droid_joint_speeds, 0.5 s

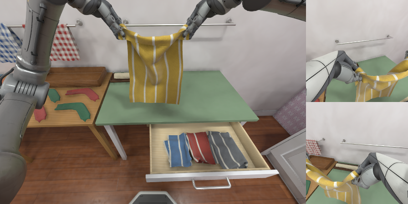R joints 90 73 -58 118 86 -61 86, 642 -127 1293, 1 57 -82, 100 -1 0, 0, tips 17 41 135, 24 53 135, 8 54 137, -11 51 132. L joints 67 43 -14 114 69 -98 76, 646 121 1292, -1 -57 -82, -100 2 0, 0, tips 17 -44 136, 26 -57 136, 7 -56 137, -11 -52 132. Torso joints 727. Base. Head 0 46. Camera 137 0 1426, 69 0 -72, 0 -100 0

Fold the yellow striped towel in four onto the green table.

[0.00, 0.00, 0.00, 0.00, 0.00, 0.00, 0.00, 1.00, 0.000, 0.000, 0.000, 0.000, 0.000, 0.000, 0.000, 0.000, 0.000, 0.000, 0.000, 0.000, 0.00, 0.00, 0.00, 0.00, 0.00, 0.00, 0.00, 1.00, 0.000, 0.000, 0.000, 0.000, 0.000, 0.000, 0.000, 0.000, 0.000, 0.000, 0.000, 0.000, 0.000, 0.000, 0.000, 0.000, 0.00, 0.00]
